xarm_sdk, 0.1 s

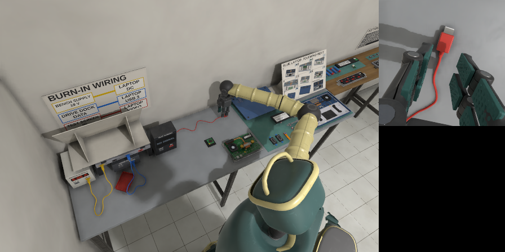R 569 -758 57, -2 -5 -100, -84 54 0, 35. Base. Camera 175 324 1325, 32 -53 -79, -83 -55 3
arm.set_servo_cartesian([569.4, -757.5, 57.1, -179.8, -2.9, -122.4])
arm.set_gripper_position(267)
base.move(0.0, 0.0, 0.0)

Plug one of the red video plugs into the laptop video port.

arm.set_servo_cartesian([569.3, -761.9, 36.9, -179.7, -3.0, -124.1])
arm.set_gripper_position(257)
base.move(-0.1, 0.0, 0.0)
